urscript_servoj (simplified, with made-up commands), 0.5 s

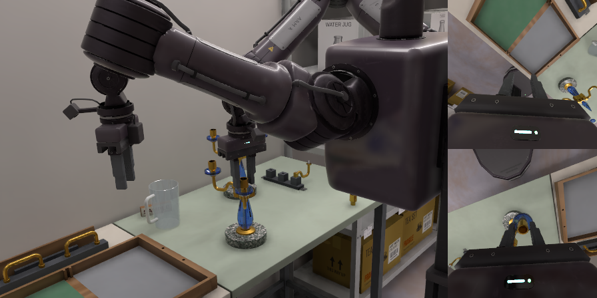R joints 134 -7 -131 103 -37 33 -147, 418 44 214, 2 -2 -100, 23 97 -2, 31. L joints 150 59 -143 108 -84 27 -15, 436 359 312, 0 -1 -100, 61 -79 0, 35. Torso joints 713. Base. Camera -337 789 638, 71 -64 -30, -68 -73 -6
right: servoj([2.3405, -0.1305, -2.2879, 1.7908, -0.6529, 0.5752, -2.5690])
right: rq_move(184)
left: servoj([2.6228, 1.0266, -2.5013, 1.8808, -1.4627, 0.4642, -0.2702])
left: rq_move(173)
set_torso([0.713])
set_base([0.000, 0.000, 0.0000])

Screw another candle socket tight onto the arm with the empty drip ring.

right: servoj([2.3415, -0.1309, -2.2873, 1.7903, -0.6542, 0.5781, -2.5675])
right: rq_move(214)
set_base([0.000, 0.000, 0.0003])
